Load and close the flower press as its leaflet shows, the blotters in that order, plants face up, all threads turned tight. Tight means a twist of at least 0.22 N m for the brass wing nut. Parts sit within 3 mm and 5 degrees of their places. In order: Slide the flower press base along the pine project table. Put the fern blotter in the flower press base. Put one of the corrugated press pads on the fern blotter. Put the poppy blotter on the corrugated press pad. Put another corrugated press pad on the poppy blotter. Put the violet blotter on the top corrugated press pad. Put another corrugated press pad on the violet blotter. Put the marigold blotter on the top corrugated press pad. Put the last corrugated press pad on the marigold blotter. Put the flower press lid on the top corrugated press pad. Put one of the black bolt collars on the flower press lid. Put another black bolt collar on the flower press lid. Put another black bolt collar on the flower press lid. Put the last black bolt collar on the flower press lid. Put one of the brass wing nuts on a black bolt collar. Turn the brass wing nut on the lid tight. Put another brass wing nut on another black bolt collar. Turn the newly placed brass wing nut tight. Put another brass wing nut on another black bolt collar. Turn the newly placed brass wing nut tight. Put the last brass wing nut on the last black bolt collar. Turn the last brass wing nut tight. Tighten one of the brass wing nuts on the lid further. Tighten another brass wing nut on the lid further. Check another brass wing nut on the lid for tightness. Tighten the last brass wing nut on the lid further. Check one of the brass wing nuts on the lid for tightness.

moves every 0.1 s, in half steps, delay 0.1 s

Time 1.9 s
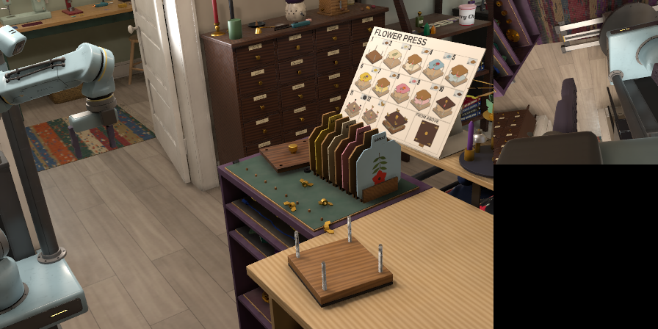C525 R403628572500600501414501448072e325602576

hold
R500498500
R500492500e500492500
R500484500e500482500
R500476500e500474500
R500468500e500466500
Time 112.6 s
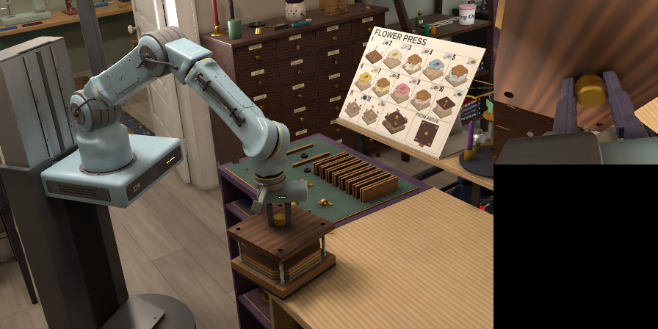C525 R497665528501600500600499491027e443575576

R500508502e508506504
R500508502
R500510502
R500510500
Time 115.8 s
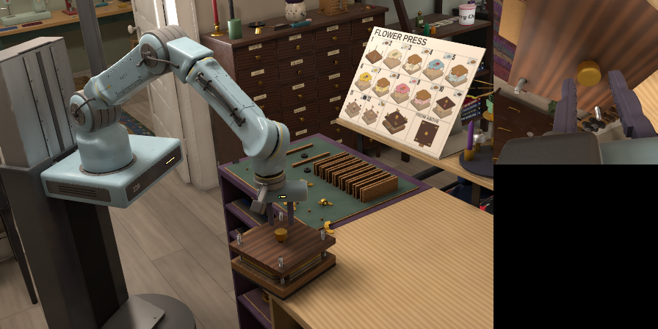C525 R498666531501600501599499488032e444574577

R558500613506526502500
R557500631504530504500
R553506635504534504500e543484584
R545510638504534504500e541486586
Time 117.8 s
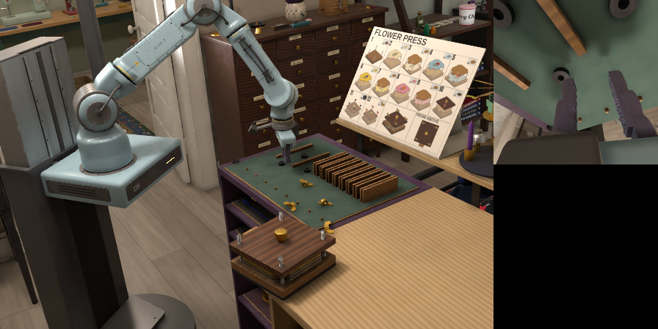C525 R508684658500600502510502401032e460569664

R488506529498512498500
R495502510500506498500
R498500504500502500500
hold
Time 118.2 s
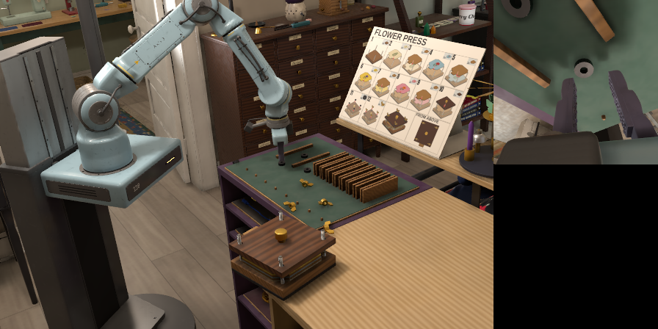C525 R506685664501600500501500400032e457569672

hold
hold
R498518504
R498532508
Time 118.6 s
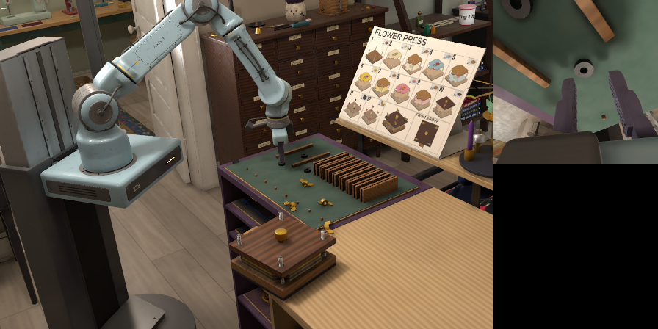C525 R506685664501600500501500400032e457569672

R500534504e513524509
R500524498
R500512498
R500504498
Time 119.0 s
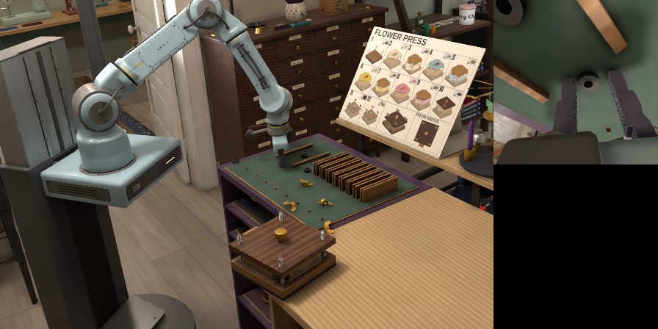C525 R506692664501600500501500400032e459573673

hold
R500500500
R500500500500498500468
hold
hold
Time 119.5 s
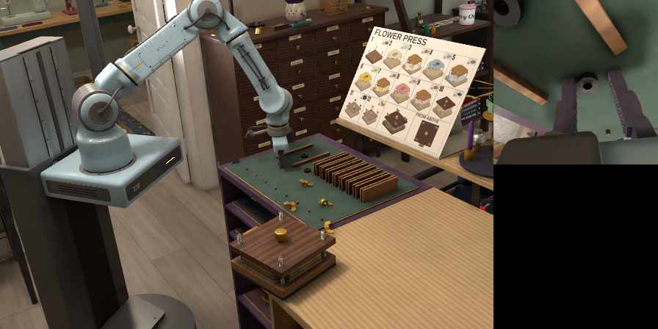C525 R506692664501600500502500400029e460574673

hold
hold
hold
hold
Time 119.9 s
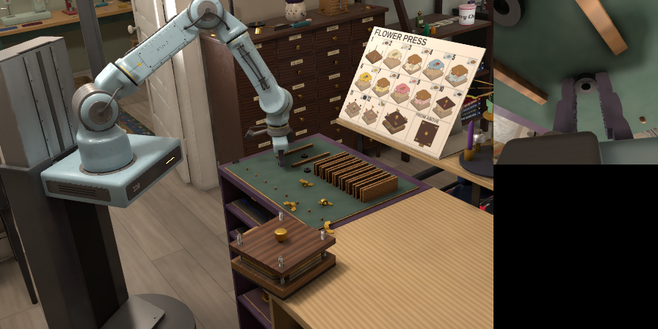C525 R506692664501600500502500400020e460574673

hold
R500488500
R502472498
R509456489500496500500
R521450477500492500500
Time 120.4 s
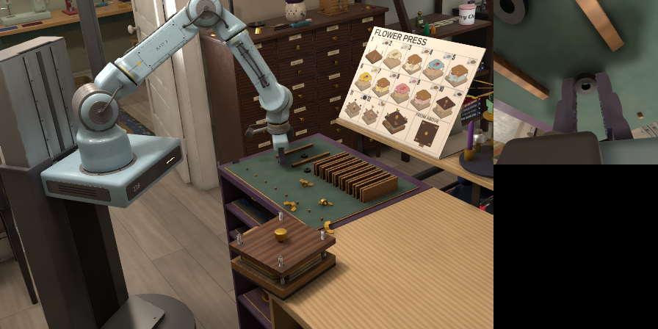C525 R506689664501600500502500400020e459572673

R543458450500482502500
R558474429502474502500
R566486416502470502500
R561486413502468500500
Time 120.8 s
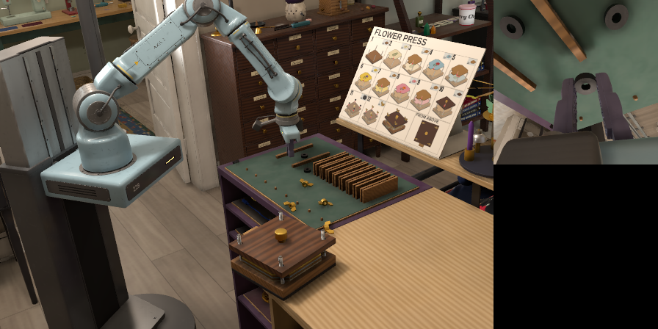C525 R514680654500600501515501401020e460569664

R559486409502468500500
R555486405502468500500e526524427
R547486405502468500500e522524429
R539486404502468500500e516522425
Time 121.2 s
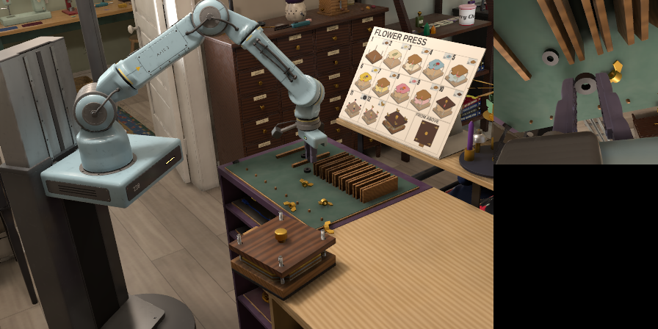C525 R527677634499600502538502408020e467574648

R533484398502470498500e512520423
R524486395502468498500
R514486395502468498500
R504486390500468498500
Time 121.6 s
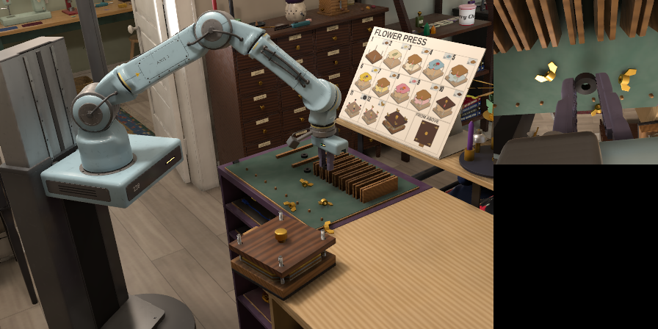C525 R535674612499600503559503420020e470579631

R492486392500468498500
R480484397500468498500
R465486400498470498500
R451486404498472498500
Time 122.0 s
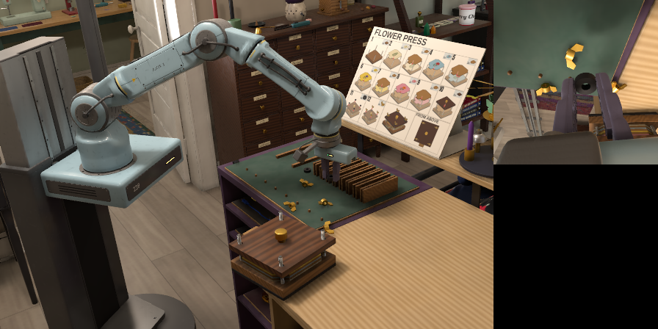C525 R533671589500600503577502436020e468580614

R437488415498474498500e465468452
R428488418498476500500e461464454
R418488424498478500500e457462454
R416490428498478500500e452462455
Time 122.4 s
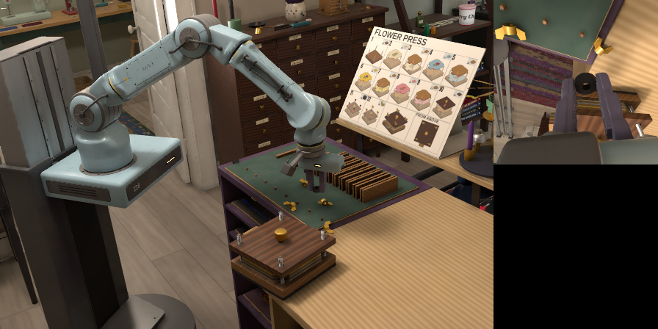C525 R520668569500600501588500453020e460574603

R414492434500480500500e450464457
R417494438500482500500
R440504457498488500500
R471514482498494500500
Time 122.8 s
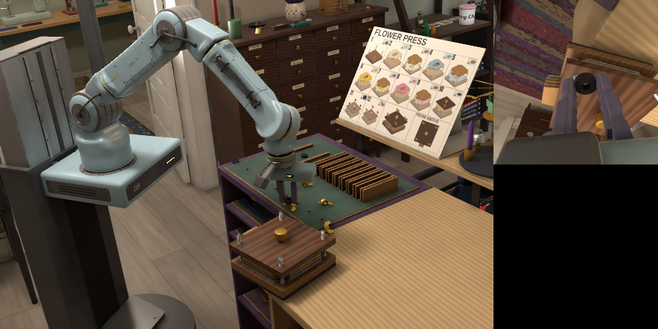C525 R502666554501600501594500467020e450566593

R492514496
hold
R500500500500500500500
hold
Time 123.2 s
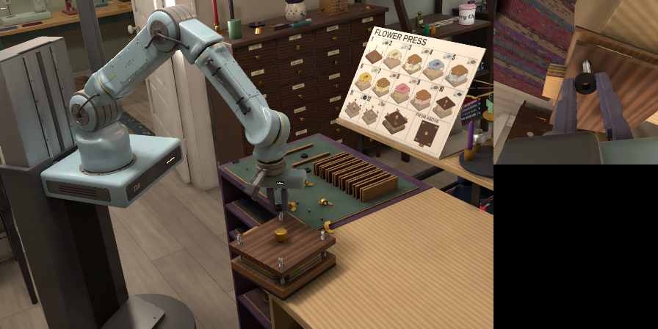C525 R498668551501600500595499470020e448566591

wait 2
R502502500
R504506500
R506510502502500500500
R504510502
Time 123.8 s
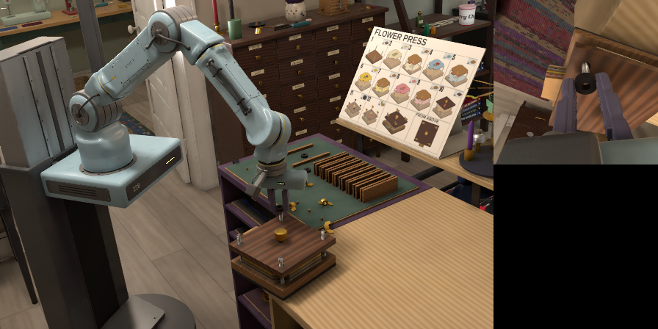C525 R499669552500600500595500470020e448566591

R500510500
R500512498
R500500500
R500500498
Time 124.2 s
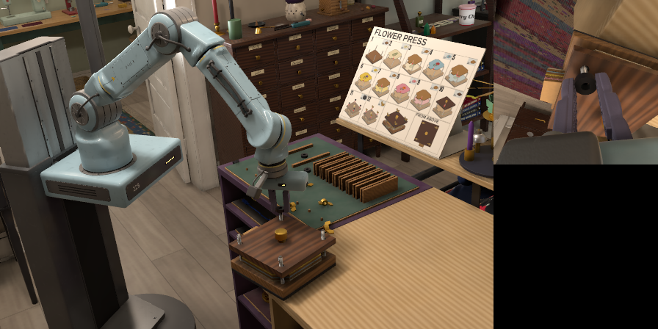C525 R499670552501600501595499470019e449567590

hold
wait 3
R500500500
R500504500
R500506500
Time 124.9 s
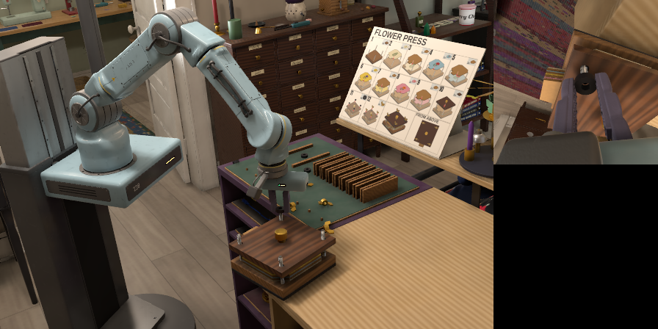C525 R499670552501600501595500470019e449567590

R500508500
R500508500
R500508500
R500506500
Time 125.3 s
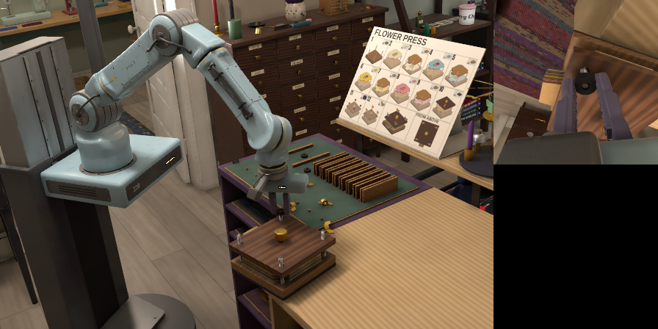C525 R499671552501600501595500470019e449568590

R500506500
R500508500
R500508500
R500506500
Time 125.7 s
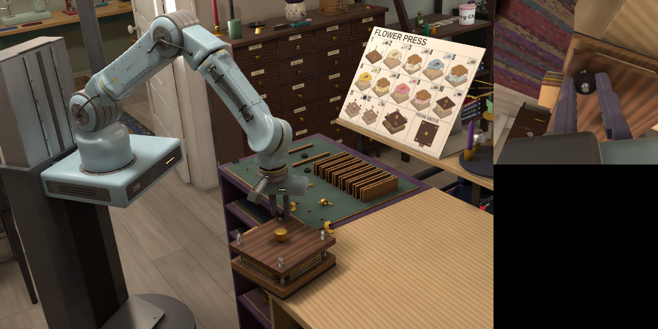C525 R499673552501600501595500470019e450569589

R500506500
R500508500
R500508500
R500506502
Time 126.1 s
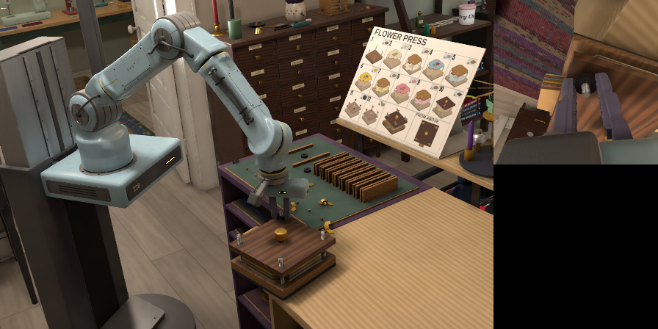C525 R499675552501600501595500470019e450570589

R500506502
R500508500
R500508500
hold
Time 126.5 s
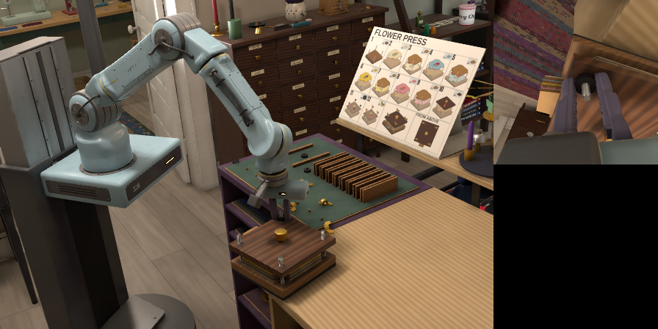C525 R499675552501600501595499470019e450570588

hold
hold
R498508502
R500508502
R502508500
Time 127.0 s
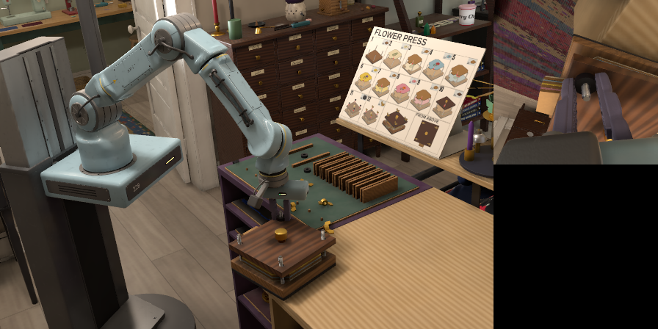C525 R499676552501600501595499470019e450570588

R500506500
hold
R498508502
hold
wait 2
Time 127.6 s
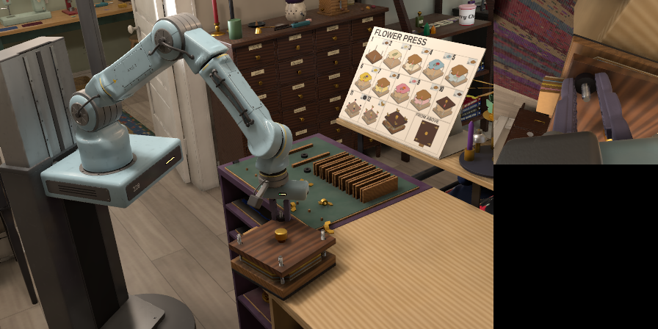C525 R499676552501600500595499470019e450570589

R500508500500500500500
R500510500
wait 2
R500510498
hold
R498508496
R496508498
hold
R496508500
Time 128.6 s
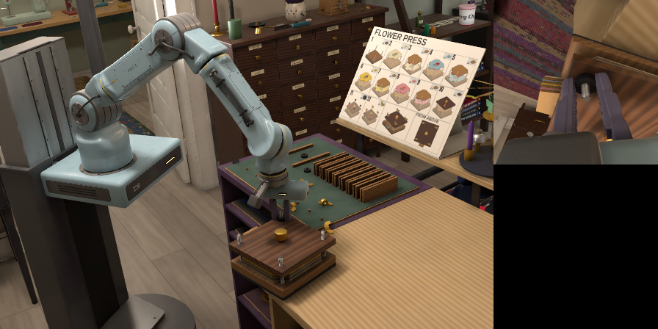C525 R499676551501600500595499470019e450570588

R494508502500500502500
R496508502
R498508504
R500508504
R502508504
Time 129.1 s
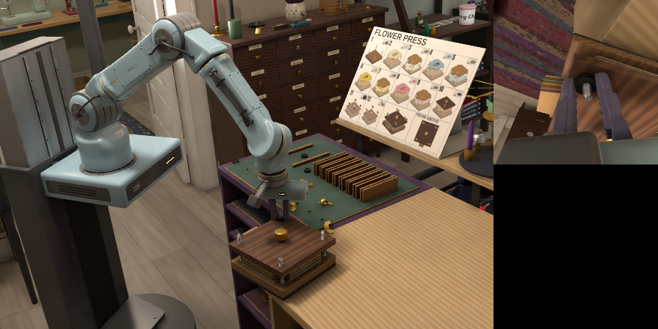C525 R499676551501600500595499470019e450570589

hold
R504508504
R506508504
R506508502
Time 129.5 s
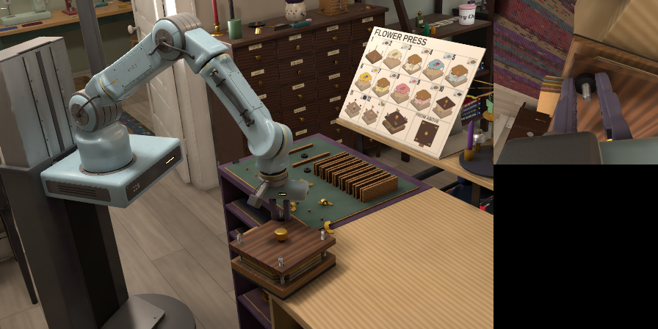C525 R499676552500600500595500469019e451570589

R506508500
hold
R506506500
R506506498
R506508496
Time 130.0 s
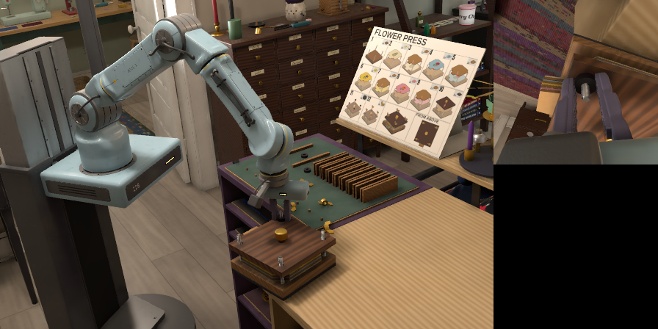C525 R499676551500600500595500469019e451571589

R504508496
R502506496
R498506498
R496508500
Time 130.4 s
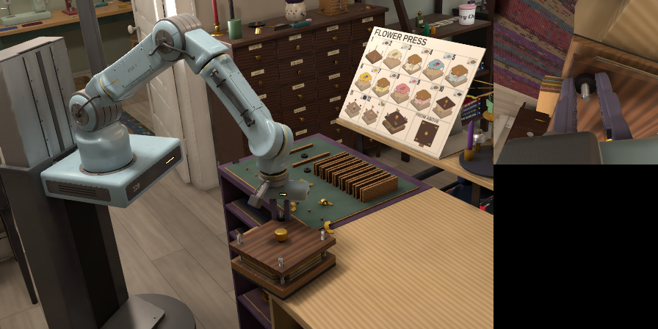C525 R499676551500600500595500470019e451571589

hold
R494506502
R496508502
hold
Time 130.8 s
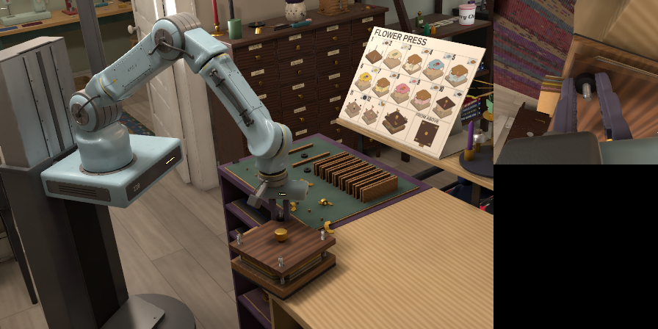C525 R499676552501600500595499470019e450570589

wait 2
R494508502
hold
R492508504
R492508506
R490508509
R492508508
R496510504
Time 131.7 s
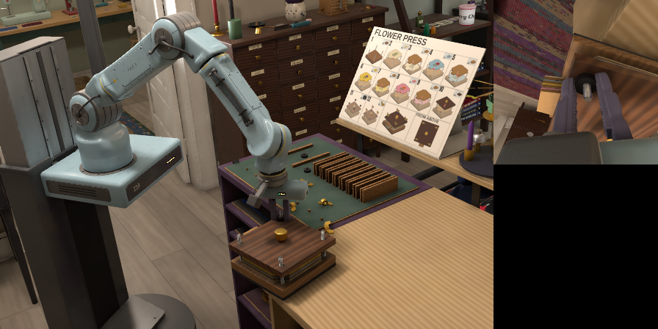C525 R499676552501600499595499470019e450570589

R498510502500502502500
R500512502
R500508500500500500500
R502506500
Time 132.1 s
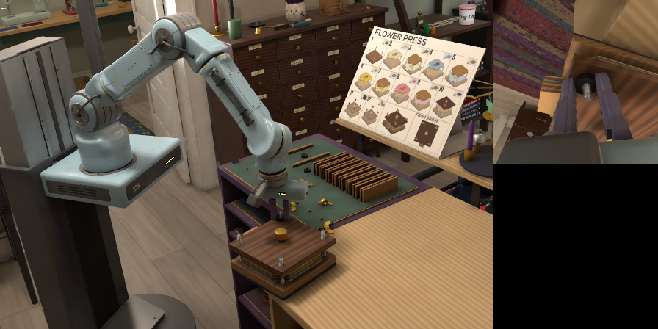C525 R499676552500600499595499469019e451570589

R500504500
hold
R498506500
R498508500
hold
R498510500
hold
R502508496
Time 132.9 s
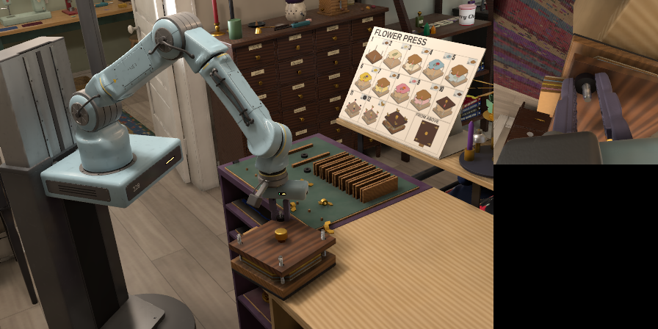C525 R499676552501600499595499469019e450570589

R502508494
R500508494
hold
R498508496
hold
R496506498
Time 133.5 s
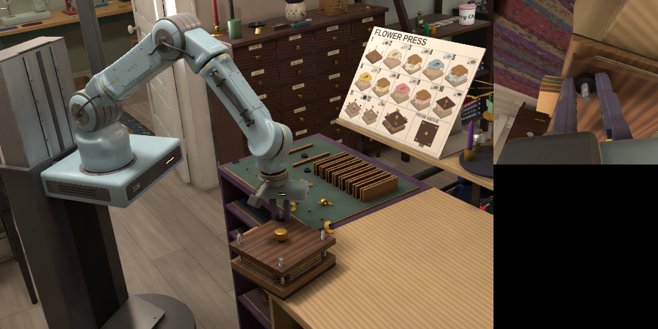C525 R499676551501600499595499469019e450570589

hold
R496508500
R496508502
R498508504
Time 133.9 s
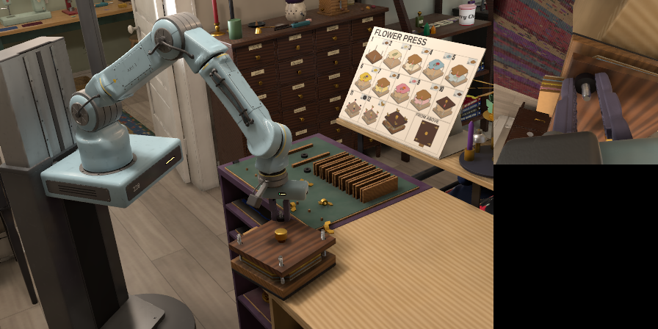C525 R499676551501600499595499469019e450570589

R498508506
R500508508
R502508508
hold
